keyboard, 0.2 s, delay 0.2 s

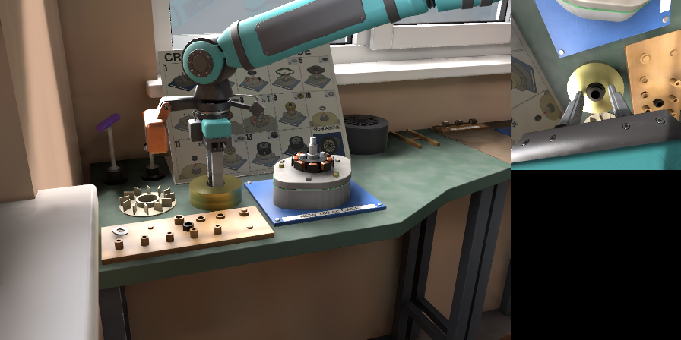R -80 343 854, 0 100 0, 25 0 -97, 44. Base. Camera 396, 0 36 93, 100 1 0

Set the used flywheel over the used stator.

> a1 x44
